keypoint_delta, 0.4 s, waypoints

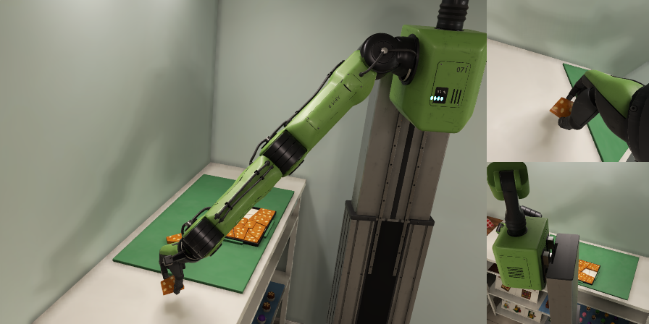R -130 702 969, -5 100 8, -57 -9 82, 26, tips 14 17 124, 15 73 125, 6 44 68, -10 41 60. Base. Camera 1618, 3 36 93, 100 -7 0

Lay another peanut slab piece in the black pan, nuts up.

R450501551459498501460494459t500505499i500496499m500500500r500500500 B500500500
